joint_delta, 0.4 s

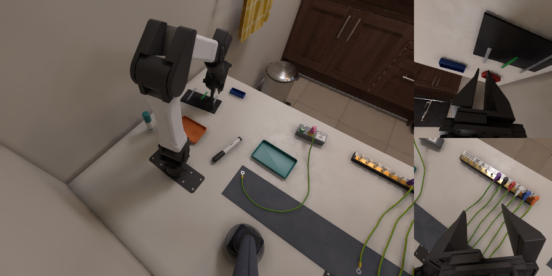R joints -34 -7 123 57 57 103, 352 -345 120, 38 39 -84, 70 -71 -1, 75. L joints -13 3 122 26 92 5, 399 380 43, 47 14 -87, -32 95 -1, 17. Camera -105 43 632, 43 33 -84, 61 -79 0

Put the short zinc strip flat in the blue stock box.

L506511498489504495500
